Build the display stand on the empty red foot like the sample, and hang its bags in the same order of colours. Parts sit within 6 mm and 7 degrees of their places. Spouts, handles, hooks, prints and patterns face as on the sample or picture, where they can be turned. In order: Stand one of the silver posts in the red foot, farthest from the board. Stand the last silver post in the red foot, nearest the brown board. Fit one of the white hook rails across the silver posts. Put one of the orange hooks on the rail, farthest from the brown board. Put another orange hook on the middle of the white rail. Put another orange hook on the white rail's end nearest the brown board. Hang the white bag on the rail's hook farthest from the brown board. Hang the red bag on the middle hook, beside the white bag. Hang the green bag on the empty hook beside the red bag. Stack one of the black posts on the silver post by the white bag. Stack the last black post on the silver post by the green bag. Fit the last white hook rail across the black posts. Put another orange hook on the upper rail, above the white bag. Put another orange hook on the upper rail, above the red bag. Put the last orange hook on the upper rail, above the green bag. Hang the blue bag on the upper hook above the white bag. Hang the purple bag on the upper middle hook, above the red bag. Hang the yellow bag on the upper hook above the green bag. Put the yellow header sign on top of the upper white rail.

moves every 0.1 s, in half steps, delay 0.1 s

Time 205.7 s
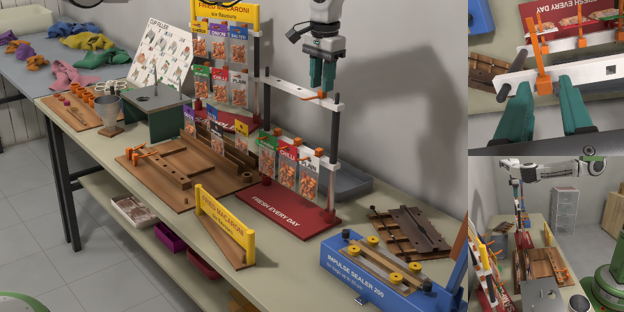C528 R554627583500600500439500579030e493574638

R433488537500502500500
R416498546500504500500
R406500552499504502500
R401498554499504502500e427510572
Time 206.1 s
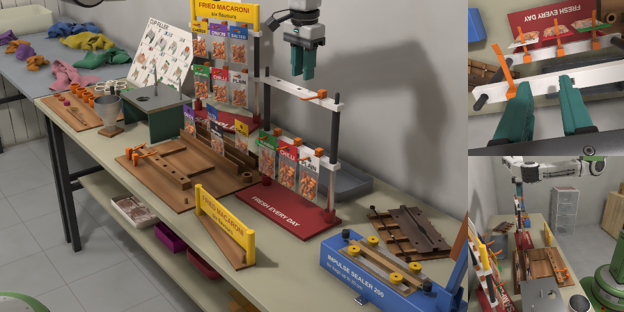C528 R541623590501600500441500581030e485574650

R400498556e421506569
R400500556499504502500e416506565
R401500554e411504561
R401500554501504502500e407478560
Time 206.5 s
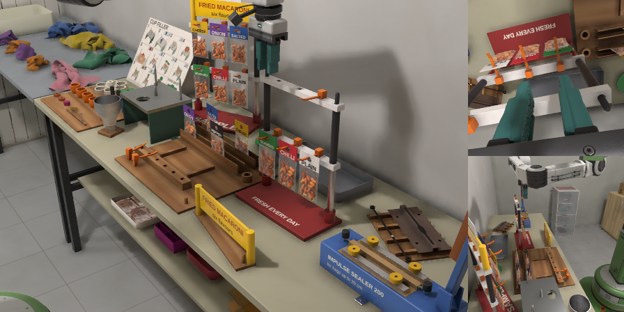C528 R520623602500600500443500582030e468575665

R401502554e400476556
R401510554500502500500e393494546
R405524553500504500500e387516538
R410542551499504502500e385524529
